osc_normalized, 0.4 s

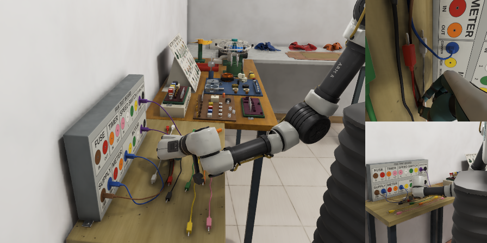R 444 -491 10, -31 -70 -64, 91 -41 0, 1, tips 15 34 125, 16 56 126, 6 43 72, -10 41 63, -21 39 57. Base. Camera 752 303 532, -37 -83 -42, -91 41 0

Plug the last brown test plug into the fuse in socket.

[-0.001, 0.006, 0.072, -0.004, -0.011, 0.055, 1.00, 0.000, 0.000, 0.000, 0.000, 0.000, 0.000, 0.000, 0.001, -0.020, 0.000, 0.000, -0.020, -0.003, 0.002, -0.013, 0.000, 0.000, 0.000]
